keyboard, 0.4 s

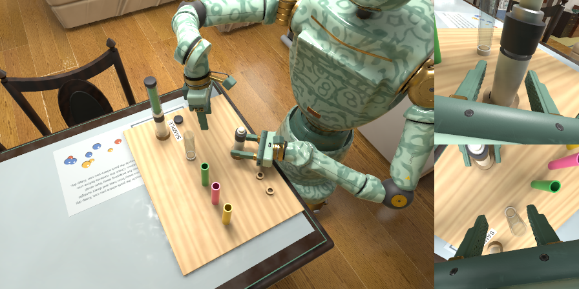R -19 641 503, 14 98 -17, -12 -15 -98, 56. L 82 785 505, -96 13 23, 24 1 97, 56. Base. Camera 1568, 2 84 54, 100 -2 0

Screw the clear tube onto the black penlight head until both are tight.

R> a42 f20 s12 i6 q16 j7
